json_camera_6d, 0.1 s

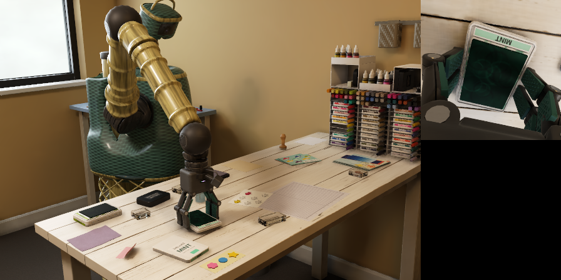R -34 219 1295, 2 97 25, -81 16 -56, 83. Base. Camera 542, -3 -97 -24
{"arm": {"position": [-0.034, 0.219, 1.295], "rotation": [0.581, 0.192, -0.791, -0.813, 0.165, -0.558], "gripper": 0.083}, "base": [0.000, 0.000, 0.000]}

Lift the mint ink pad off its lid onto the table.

{"arm": {"position": [-0.034, 0.227, 1.296], "rotation": [0.582, 0.190, -0.790, -0.813, 0.166, -0.559], "gripper": 0.074}, "base": [0.000, 0.000, 0.000]}
